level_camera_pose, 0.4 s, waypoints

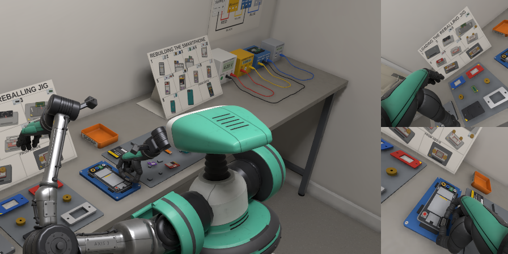R -93 1033 1359, -7 98 -20, -76 8 64, 10, tips 18 29 107, 18 63 108, 6 44 65, -10 41 58, -22 41 52. L -304 774 1101, 0 100 0, 76 0 -65, 96, tips 15 12 123, 21 -106 124, 4 -106 125, -13 -107 122, -28 -104 102. Base. Camera 1055, 6 50 86, 99 -12 0
R477758590493598480424508564010t500500500i500500500m500500500r500500500l500500500 L424693525500600500576500435096t500500500i500500500m500500500r500500500l500500500 B500500500

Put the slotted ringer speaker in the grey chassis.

R477761590493598480424507564000t500502498i500495498l501499500
